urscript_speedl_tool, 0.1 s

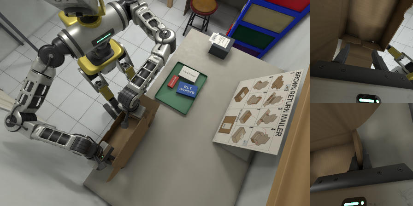R -186 811 -2, 45 85 -28, -52 0 -85, 9. L -88 732 211, 1 100 -2, -89 2 45, 63. Base. Camera 1702, 1 94 35, 100 -1 0

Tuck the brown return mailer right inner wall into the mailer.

speedl(in_tool([0.000, 0.000, 0.000, 0.00, 0.00, 0.00]), a=5) # right
rq_move(240) # right
speedl(in_tool([-0.037, -0.006, -0.110, 0.31, 0.09, -1.07]), a=5) # left
rq_move(185) # left
set_base([0.000, 0.000, 0.00])
